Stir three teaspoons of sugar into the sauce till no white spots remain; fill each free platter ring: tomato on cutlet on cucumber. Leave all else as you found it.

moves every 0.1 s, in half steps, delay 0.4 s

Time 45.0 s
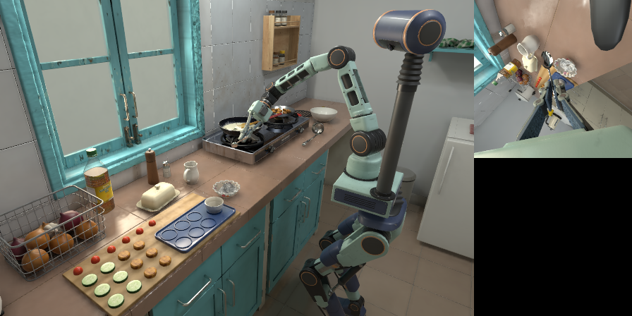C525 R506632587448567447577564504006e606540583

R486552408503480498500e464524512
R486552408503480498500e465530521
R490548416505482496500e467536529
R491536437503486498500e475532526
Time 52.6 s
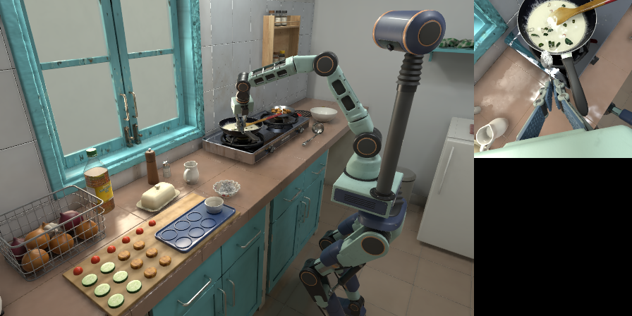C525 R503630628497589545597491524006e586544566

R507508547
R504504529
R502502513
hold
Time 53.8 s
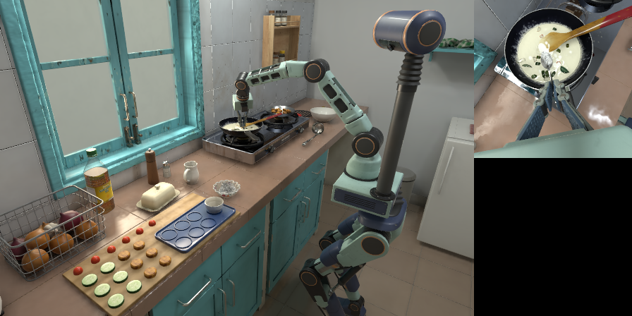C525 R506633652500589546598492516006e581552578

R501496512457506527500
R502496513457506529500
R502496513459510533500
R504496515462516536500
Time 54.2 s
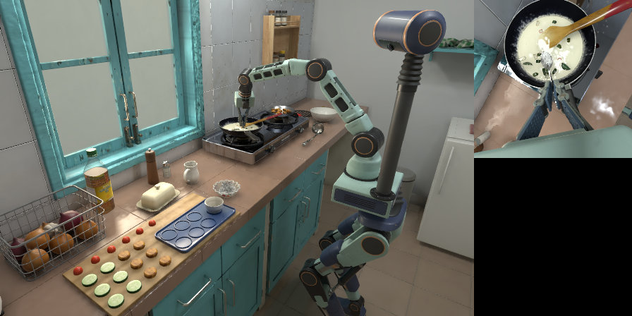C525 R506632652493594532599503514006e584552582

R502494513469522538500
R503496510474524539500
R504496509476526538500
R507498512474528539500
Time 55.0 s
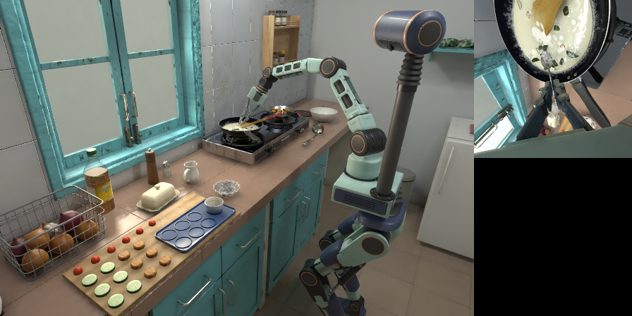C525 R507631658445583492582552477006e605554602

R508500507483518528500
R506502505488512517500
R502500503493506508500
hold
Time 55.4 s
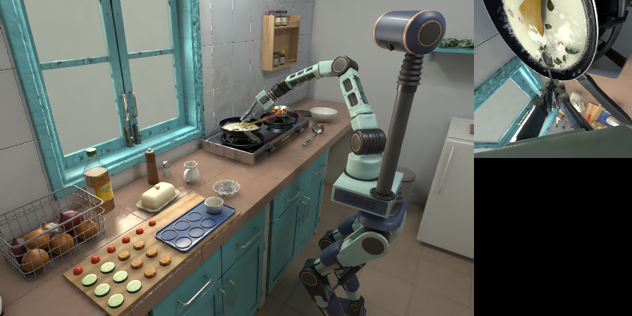C525 R509630660422562492558566452006e620554608

R499500498
hold
hold
hold
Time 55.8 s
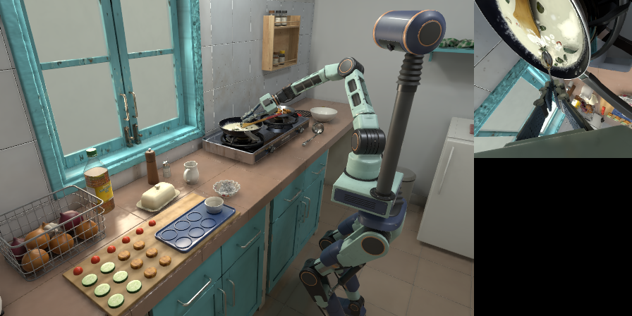C525 R510630661415552494546568442006e628557611

hold
R500490493508494497500e492488489
R501480482515486494500e486478478
R504464465526476488500
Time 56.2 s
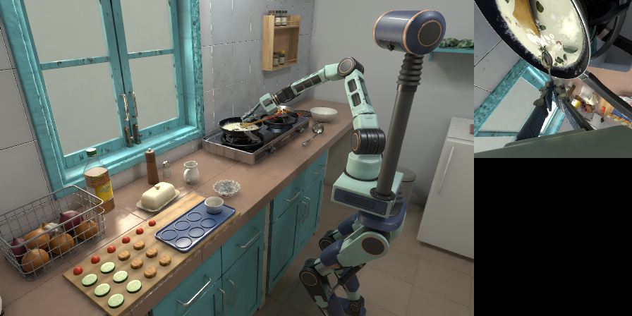C525 R510630661415553494546567442006e628557611

R505456449537466483500
R502464419543458478500
R499482394545456477500
R496500381546456478500
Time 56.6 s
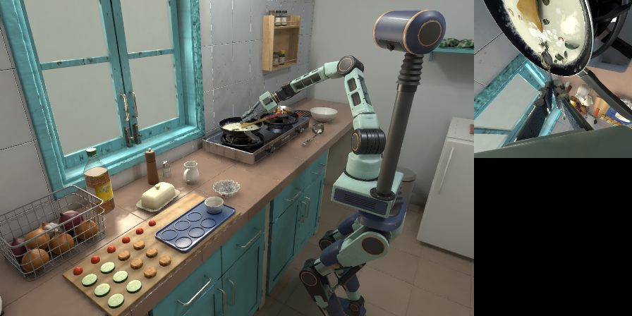C525 R510627658417556492552570452006e626555609

R498510377545458479500
R498516377542460479500
R497518378541460477500
R496528384541460477500
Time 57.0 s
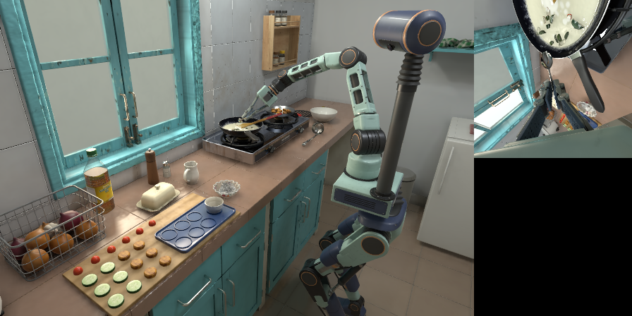C525 R510621639430571490572570495006e623544595

R496540391538462481500
R497552398535466484500
R496562408531470485500
R496572414526474485500
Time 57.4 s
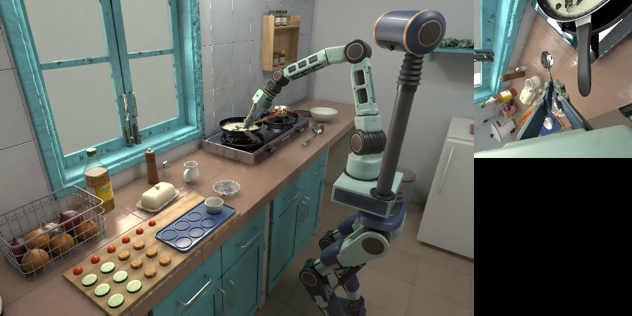C525 R510625612445583496576552539006e620535577

R495580416525476487500
R495584419526476488500
R493584423526476488500
R493582430522478489500
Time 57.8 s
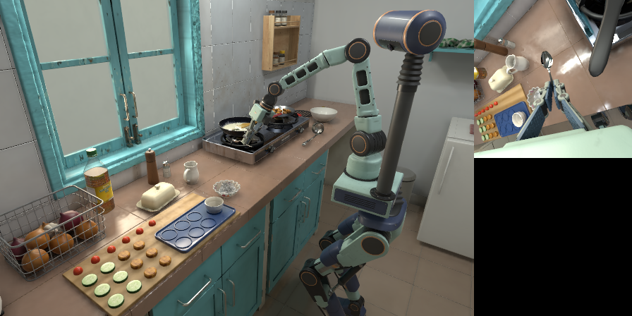C525 R509638591455589507568529568006e616532566

R495582439518482491500
R497582460514488495500
R497576480506494498500
R501560494
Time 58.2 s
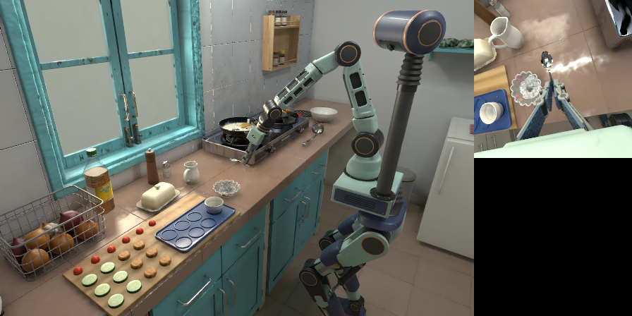C525 R508656573461591517556509582006e604535561

R502542499
R502528499
R500522500
R500518500
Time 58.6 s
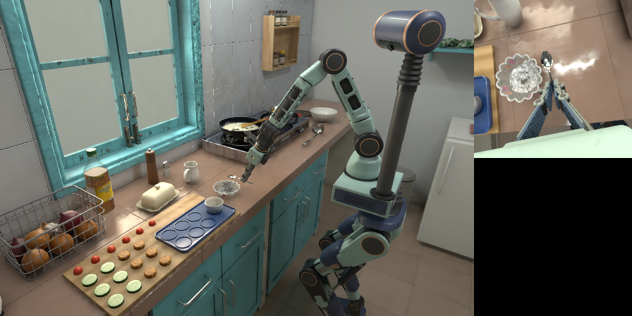C525 R508673566464591521550500587006e589540555

R500514500500500500514
hold
hold
hold
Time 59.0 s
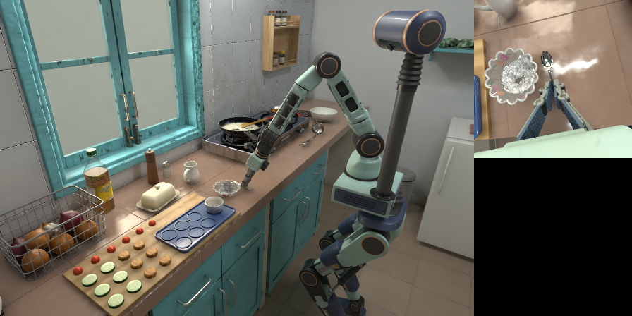C525 R508680566463591521550500587006e583543552

hold
hold
R500484500
R500462503500500500530
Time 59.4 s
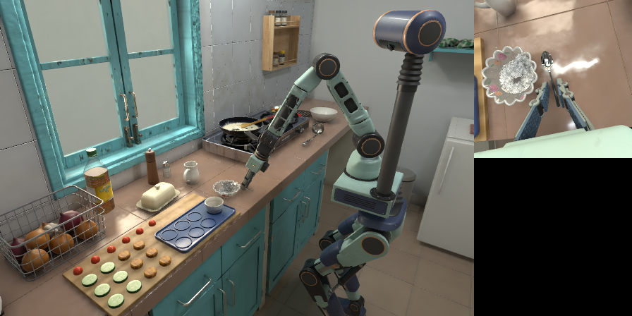C525 R508681566463591521550500587020e582544551

R503432510496510498500
R507408520491520494500
R515388531484532492500
R521380539478542491500
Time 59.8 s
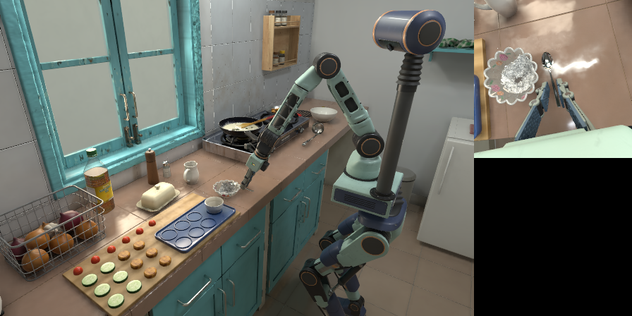C525 R508678566463591521550500587020e583543552

R527382550474550489500
R532390563472554489500
R539404583470556487500
R547418597469558485500
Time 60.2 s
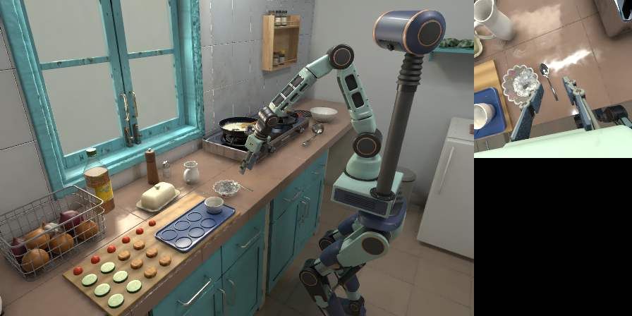C525 R510657572471594519565505576050e597537560

R551432606469560485500
R555442611470560487500
R556452615473560490500
R555460618472558493500
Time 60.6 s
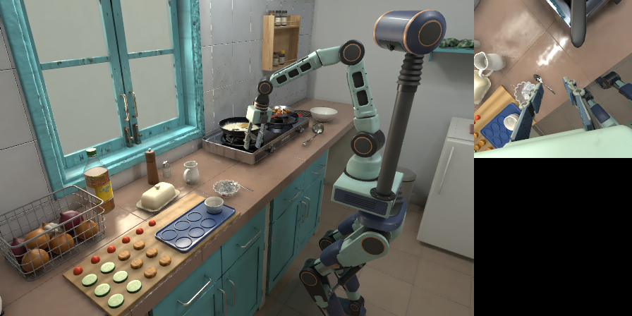C525 R518634587485599508590510542050e608533562

R557470620472558499500
R559478623474558505500
R559488623476556511500
R559496623479554515500
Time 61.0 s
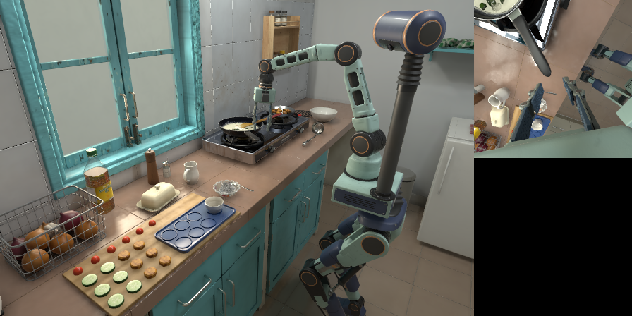C525 R529622611492599490600507497050e609535571

R556504623480552517500
R556506623482554519500
R557508624481554522500
R558506621481552522500
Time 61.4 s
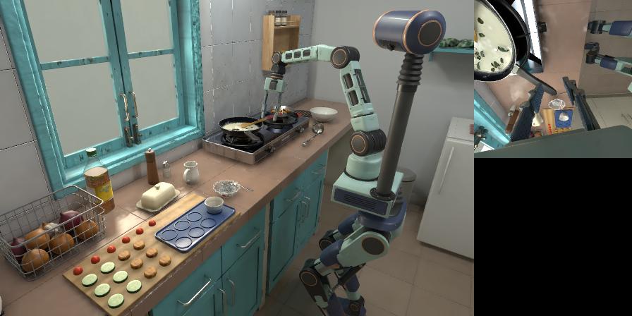C525 R541617637480595476589507455050e611541585

R557506624483554520500
R555506621483554520500
R553504615483550520500
R549506606486546518500
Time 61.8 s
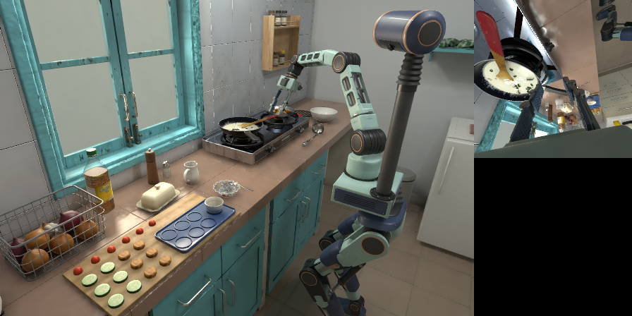C525 R554618664456586474563509423050e618548600

R532504576490534513500
R519502546494520509500
R508500521498510504500
hold
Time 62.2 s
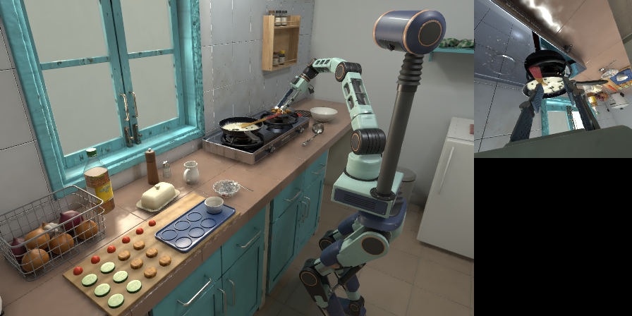C525 R566619691436575484528503404050e626560614

R497498500
hold
hold
hold
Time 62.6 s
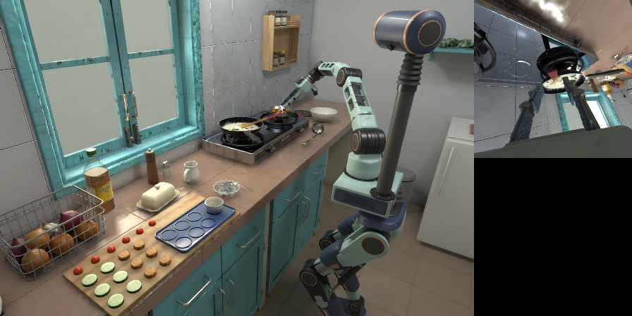C525 R570620700430571490514499401050e631567620

hold
hold
hold
R499502498500500500492
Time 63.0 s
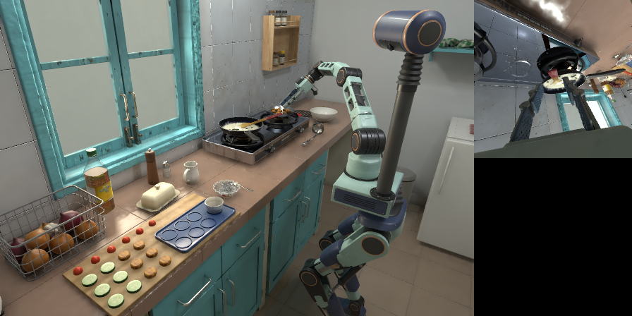C525 R570620700430571490514500401050e630567620

R488514497
R474526495e483496498
R461538491e478498497
R456542491
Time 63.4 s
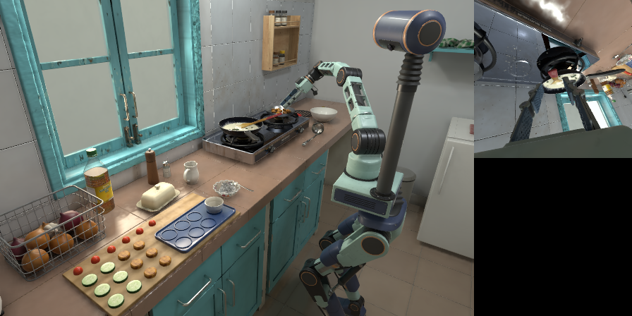C525 R569620700430571490514500401050e630567620

R460540493
R465536493
R469530495
R473526497
